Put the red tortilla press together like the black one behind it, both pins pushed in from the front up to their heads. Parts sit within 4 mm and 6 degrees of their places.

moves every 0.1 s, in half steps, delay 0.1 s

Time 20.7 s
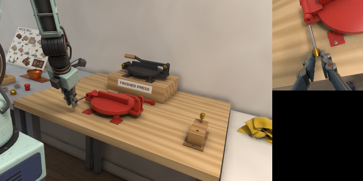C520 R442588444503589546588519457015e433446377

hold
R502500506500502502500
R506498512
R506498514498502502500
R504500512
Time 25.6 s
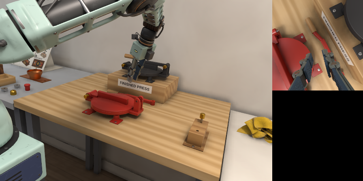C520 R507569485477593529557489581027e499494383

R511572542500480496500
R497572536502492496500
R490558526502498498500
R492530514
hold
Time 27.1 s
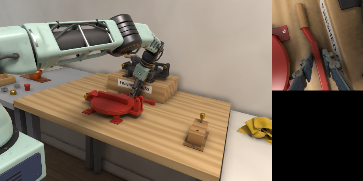C520 R506594495476593526546487588027e493514396

hold
hold
R500506500500500500474
hold
hold
hold
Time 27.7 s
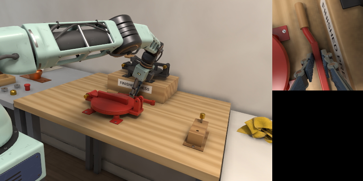C520 R506594495476593526546487588016e493514396

hold
hold
hold
hold
R500476502
R500446500
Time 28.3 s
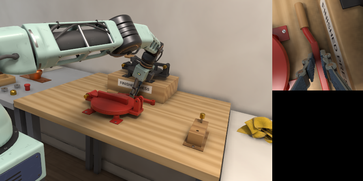C520 R506594495476593526546487588016e493514396

R498418498
R496410494
R498412480498498502500
R497422462e521444464
R499450430496500504500e541438431
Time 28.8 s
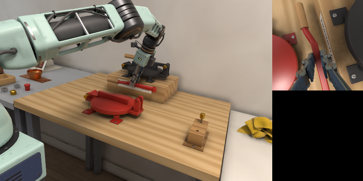C520 R505572492476594526545488588016e495498390

R500476398492500506500e550440409
R500490384492498508500e546446405
R500494386492498508500
R498496388490498508500
R498498398492498508500
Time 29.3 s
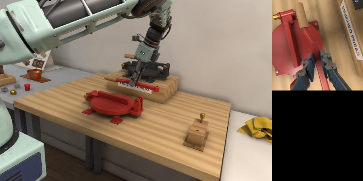C520 R505567467472594521545494589016e504484369

R499514428494498506500
R499526460
R502522484
R502506496498500500500
hold
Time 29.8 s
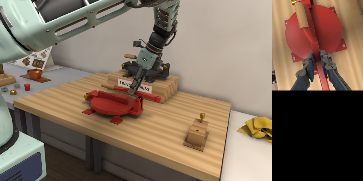C520 R505571450468593516544499590016e508480357

hold
R498502498504500498500
R498506496506500496500
R498514496
R500522498
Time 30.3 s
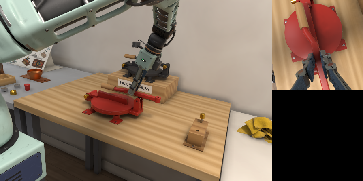C520 R505572450471594518544496590016e508479355

R502526500
R502524500
R502516500
R500510500500500500514
hold
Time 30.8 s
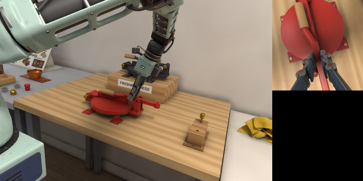C520 R505578450470594518544497590016e509482356

hold
hold
R502496498
R508474492502500500500
R516452486508500498500e499476460
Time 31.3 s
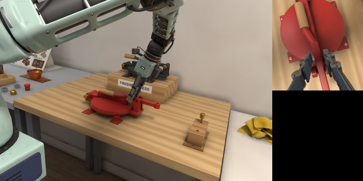C520 R505577449470594518544497590030e509481355

R521452468530502489500e500458402
R519468452552502479503e497450348
R515488442565504471500
R511506448569506469500
R509516456565506467500
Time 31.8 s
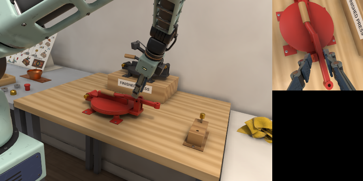C520 R510569438487582555542454578033e507471319

R507516462561506467500
R507518468561508465500e517548446
R515526470563512463500e547608445
R526532474561516459500e561656455
R524534486559518457500e560672497
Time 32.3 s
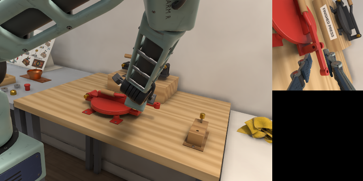C520 R513575428513536592521408533033e514492303

R520536500549518465500e549650535
R518530522532512477500e531610545
R515520530516508490500
R508510518504504496500
hold
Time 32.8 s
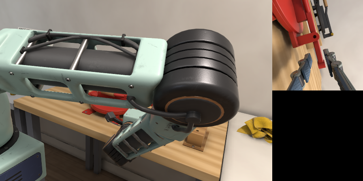C520 R517583431528499596501400499033e521518310

hold
hold
R504498516500500502500
R507496532502498502500
R509496536
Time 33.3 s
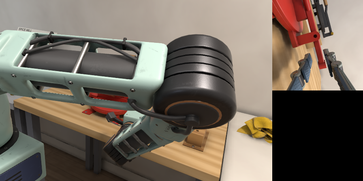C520 R518582434528499596501400499033e522518313

R509496532500500502500
R506496522500500502500
R502498512500500502467
hold
hold
